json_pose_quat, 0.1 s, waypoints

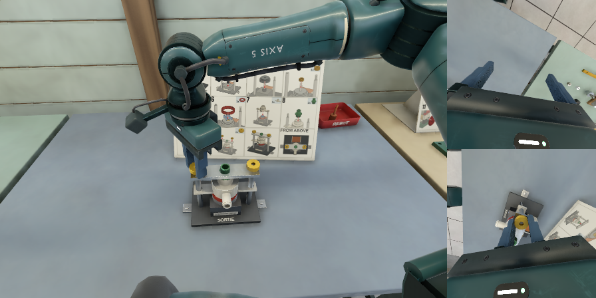R 417 -52 946, 0 1 -100, 92 38 0, 27. L 401 348 1014, 0 0 -100, 0 100 0, 110. Base. Head -16 42. Camera 109 -23 1265, 72 -20 -67, -27 -96 0
{"right": {"position": [0.417, -0.052, 0.946], "rotation": [0.001, -0.555, -0.832, -0.002], "gripper": 0.027}, "left": {"position": [0.401, 0.348, 1.014], "rotation": [0.000, 0.000, 1.000, 0.000], "gripper": 0.110}, "base": [0.000, 0.000, 0.000], "head": [-0.274, 0.729]}

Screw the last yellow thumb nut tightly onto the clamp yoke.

{"right": {"position": [0.418, -0.052, 0.947], "rotation": [0.001, -0.730, -0.684, -0.003], "gripper": 0.000}, "head": [-0.269, 0.729]}
